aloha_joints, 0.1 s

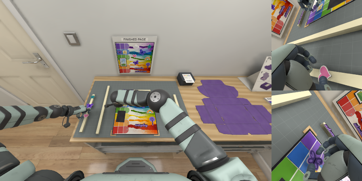R joints 90 -20 58 58 58 20 -8, 543 113 34, 0 -1 -100, 100 0 0, 14, tips 15 22 90, 15 59 91, 5 38 53, -8 36 48. L joints 129 58 -2 103 -8 -12 -92, 443 356 42, 0 -1 -100, -74 68 -1, 20, tips 14 -16 91, 14 -63 91, 5 -36 63, -8 -33 56. Torso joints 774. Base. Head 0 50. Camera 132 4 683, 64 0 -76, 0 -100 0
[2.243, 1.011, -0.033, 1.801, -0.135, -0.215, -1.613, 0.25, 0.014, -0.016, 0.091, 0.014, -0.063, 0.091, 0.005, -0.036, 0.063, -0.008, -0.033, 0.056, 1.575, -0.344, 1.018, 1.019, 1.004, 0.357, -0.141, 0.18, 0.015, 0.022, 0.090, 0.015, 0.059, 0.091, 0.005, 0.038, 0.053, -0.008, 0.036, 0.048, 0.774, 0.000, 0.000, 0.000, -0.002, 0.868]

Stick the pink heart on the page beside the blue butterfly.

[2.247, 1.007, -0.033, 1.809, -0.131, -0.202, -1.612, 0.25, 0.014, -0.016, 0.091, 0.013, -0.062, 0.092, 0.005, -0.036, 0.062, -0.008, -0.033, 0.055, 1.493, -0.394, 1.087, 0.870, 1.016, 0.403, -0.253, 0.00, 0.015, 0.030, 0.088, 0.016, 0.051, 0.088, 0.005, 0.038, 0.053, -0.008, 0.035, 0.048, 0.774, 0.000, 0.000, 0.000, -0.001, 0.868]
